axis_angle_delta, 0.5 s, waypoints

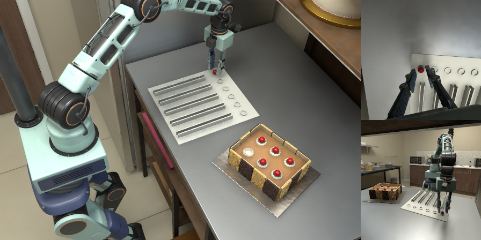R 636 206 43, 0 0 -100, 33 -94 0, 31. Base. Camera 6 -821 1140, 27 58 -77, 91 -42 1

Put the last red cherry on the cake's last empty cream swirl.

position: 0.1 -0.1 -1.1; rotation: -0.20 0.98 -0.10 0.5
base: 0.1 -0.1 0.0
